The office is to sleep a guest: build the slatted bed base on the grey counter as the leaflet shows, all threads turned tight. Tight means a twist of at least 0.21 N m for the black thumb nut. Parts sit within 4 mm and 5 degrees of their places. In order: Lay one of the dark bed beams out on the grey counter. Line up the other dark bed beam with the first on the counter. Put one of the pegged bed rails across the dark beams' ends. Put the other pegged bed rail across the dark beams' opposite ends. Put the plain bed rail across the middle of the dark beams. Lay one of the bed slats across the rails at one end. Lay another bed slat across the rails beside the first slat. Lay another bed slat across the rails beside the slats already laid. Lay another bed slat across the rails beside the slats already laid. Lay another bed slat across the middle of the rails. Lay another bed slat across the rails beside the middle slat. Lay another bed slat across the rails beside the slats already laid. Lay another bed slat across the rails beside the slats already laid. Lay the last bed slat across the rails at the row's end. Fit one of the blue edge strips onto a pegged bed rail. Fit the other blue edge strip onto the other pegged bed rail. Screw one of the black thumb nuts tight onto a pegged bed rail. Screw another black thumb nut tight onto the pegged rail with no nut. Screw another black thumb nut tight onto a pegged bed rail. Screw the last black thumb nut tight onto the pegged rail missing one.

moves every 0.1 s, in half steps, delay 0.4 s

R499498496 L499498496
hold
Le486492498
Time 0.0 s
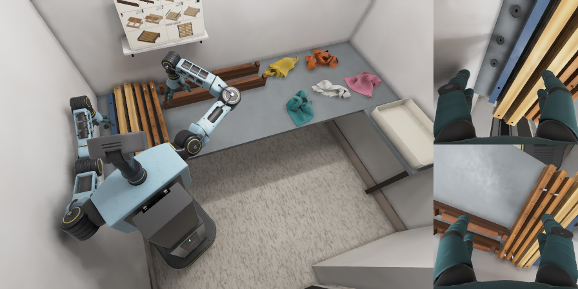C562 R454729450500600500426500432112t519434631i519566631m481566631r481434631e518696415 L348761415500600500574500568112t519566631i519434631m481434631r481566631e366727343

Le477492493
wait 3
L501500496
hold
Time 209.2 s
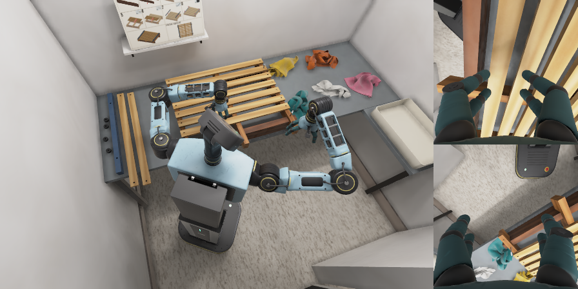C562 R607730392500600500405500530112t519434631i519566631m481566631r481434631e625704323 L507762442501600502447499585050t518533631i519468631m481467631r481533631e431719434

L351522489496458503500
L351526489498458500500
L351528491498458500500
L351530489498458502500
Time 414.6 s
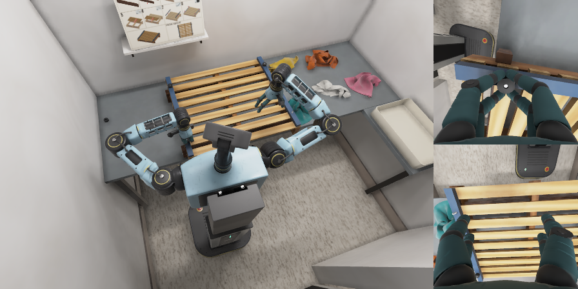C562 R574730435500600500404500473112t519434631i519566631m481566631r481434631e626704387 L464770405500600500463500593000t519508630i519492631m481492631r481509631e397718367

L499500496500600500500t500509500i500492500m500491500r500507500
L499500496500550500500t500508500i500493500m500491500r500507500
L500498498502478500500t500506500r500504500
L498498498502418500500t500502500
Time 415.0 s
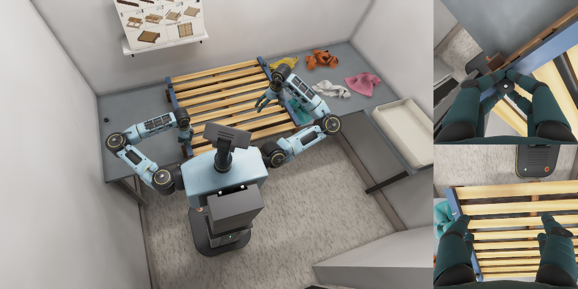C562 R574730435500600500404500473112t519434631i519566631m481566631r481434631e626704387 L464770405500600500542500591001t519508630i519491631m481492631r481509630e397718367

L498498498502378500500m500499500
L498500498500360500500t500499500
L500500498500354500500m500501500
L500500498500354500500e500494502
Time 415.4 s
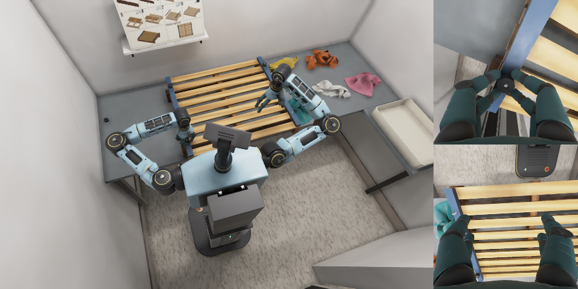C562 R574730435500600500404500473112t519434631i519566631m481566631r481434631e626704387 L464770405500600500573500568018t519517631i519484631m481483631r481516631e398718367

L500500498500354500500
L500500498500354500500
L500500498500354500500
L500498498500354500500
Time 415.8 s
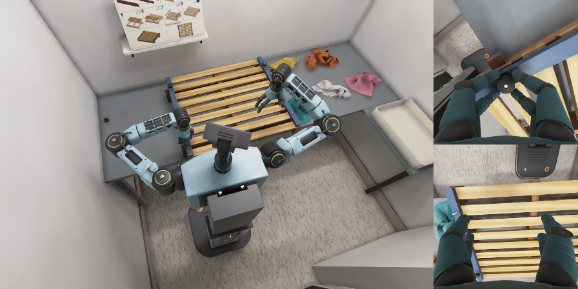C562 R574730435500600500404500473112t519434631i519566631m481566631r481434631e626704387 L464770405500600500521500598019t519518631i519483631m481482631r481517631e397718367

L500498498500354500500
L497500496500354500500e500496500
L497500496500354500500
L497500496500354500500
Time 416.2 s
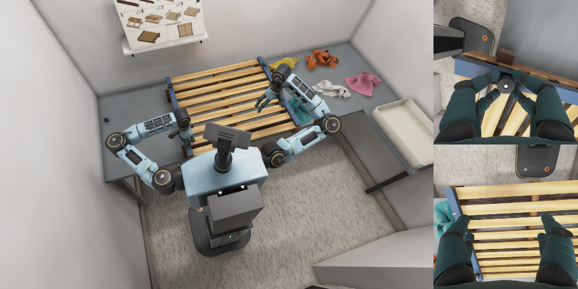C562 R574730435500600500404500473112t519434631i519566631m481566631r481434631e626704387 L464770405500600500435500576018t519517631i519483631m481483631r481517631e397718367

L500498498500354500500
L500500498500354500500
L500500498502354500500e502498502
L500500498502354500500
